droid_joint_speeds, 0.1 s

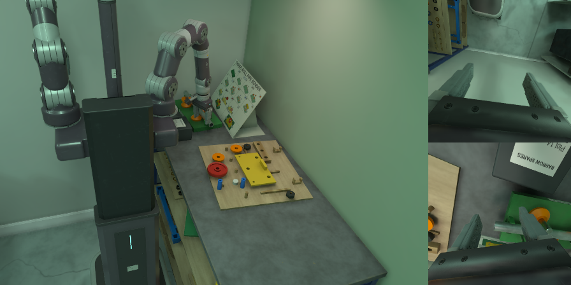R joints 48 26 46 94 0 9 13, 292 -448 107, 5 -5 -100, 88 47 2, 70. L joints 4 3 16 109 0 53 -4, 387 208 366, 0 0 -100, 0 100 0, 94. Torso joints 906. Base. Camera -1200 84 1082, 75 -31 -58, -33 -94 8

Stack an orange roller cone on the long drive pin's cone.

[0.60, -0.20, 0.25, 0.33, 0.40, -0.39, -0.96, 0.25, 0.00, 0.00, 0.00, 0.00, 0.00, 0.00, 0.00, 0.00, 0.000, 0.000, 0.000, 0.00]
